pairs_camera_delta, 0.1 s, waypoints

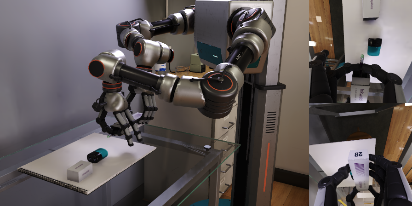R -61 52 1267, -14 99 5, 85 15 -51, 37, tips 0 -29 145, 23 26 146, 0 26 147, -23 26 147. L -130 102 1162, 0 96 28, -85 -15 50, 0, tips 0 11 129, 23 -82 143, 0 -7 130, -23 -84 143. Base. Camera 513, 1 -96 -27

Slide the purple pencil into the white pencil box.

R: position x=+0 y=+0 z=+0 rotation rx=-0.1 ry=+0.1 rz=-0.1 grip=-15 thumb thumb_x=+0 thumb_y=+4 thumb_z=-1 index index_x=+0 index_y=-1 index_z=+0 middle middle_x=+0 middle_y=-4 middle_z=-1 ring ring_x=+0 ring_y=-2 ring_z=-1 | L: position x=+0 y=+0 z=+0 grip=+92 thumb thumb_x=+0 thumb_y=+57 thumb_z=+19 index index_x=+0 index_y=+7 index_z=+4 middle middle_x=+0 middle_y=-52 middle_z=+20 ring ring_x=+0 ring_y=+9 ring_z=+4 | base forward=+0 left=+0 turn_left=+0.0
